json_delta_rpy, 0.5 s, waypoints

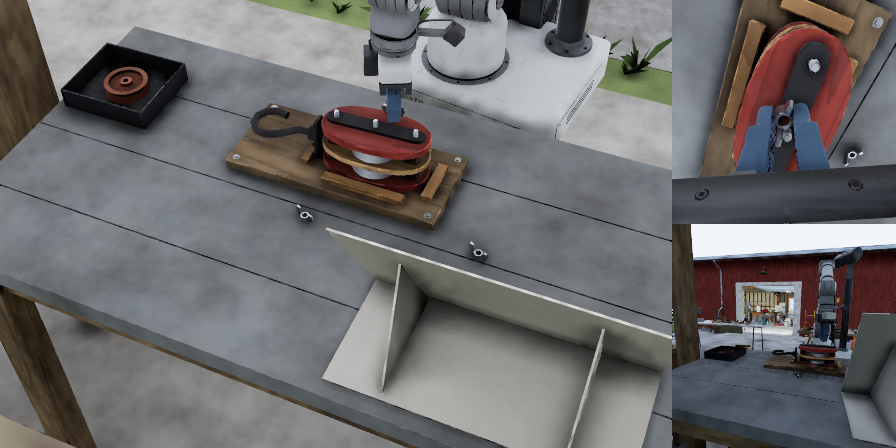R 426 53 962, 0 0 -100, 84 54 0, 14. Base. Camera 1413 615 1932, -56 -39 -73, -53 84 -4

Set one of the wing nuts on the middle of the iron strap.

{"arm": {"position": {"x": 13.0, "y": -19.1, "z": -2.5}, "grip": 0.06}, "base": {"forward": -0.6, "left": 0.0, "turn_left": 0.0}}
